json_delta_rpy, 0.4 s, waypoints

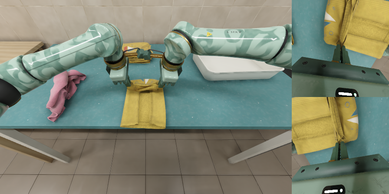R 589 -66 86, 24 14 -96, 97 -1 24, 4. L 594 77 88, 25 -15 -96, -97 0 -25, 4. Base. Head 0 49. Camera 224 0 418, 66 0 -75, 0 -100 0

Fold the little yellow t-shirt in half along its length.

{"right": {"position": {"x": 0.8, "y": 0.7, "z": -0.5}, "rotation": {"roll": 0.0, "pitch": 0.5, "yaw": 0.0}, "grip": 0.00}, "left": {"position": {"x": 1.0, "y": 0.0, "z": -0.8}, "rotation": {"roll": 0.0, "pitch": 0.4, "yaw": 0.2}}, "base": {"forward": -56.3, "left": 0.1, "turn_left": -0.1}, "head": {"pan": -0.1, "tilt": 0.0}}
